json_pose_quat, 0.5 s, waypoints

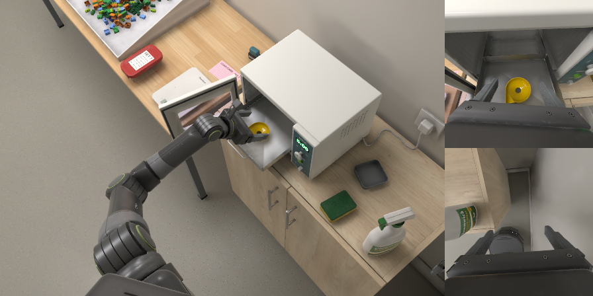R 642 -234 172, 0 0 -100, 0 -100 0, 110. L 599 469 136, 75 -6 -65, -13 -99 -6, 88. Camera 179 -119 1297, 22 44 -87, 78 -61 -12
{"right": {"position": [0.642, -0.234, 0.172], "rotation": [0.001, 1.000, 0.000, 0.000], "gripper": 0.110}, "left": {"position": [0.599, 0.469, 0.136], "rotation": [0.001, 0.907, -0.073, 0.416], "gripper": 0.088}}

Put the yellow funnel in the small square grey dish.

{"left": {"position": [0.604, 0.470, 0.132], "rotation": [0.022, 0.911, -0.044, 0.410], "gripper": 0.092}}
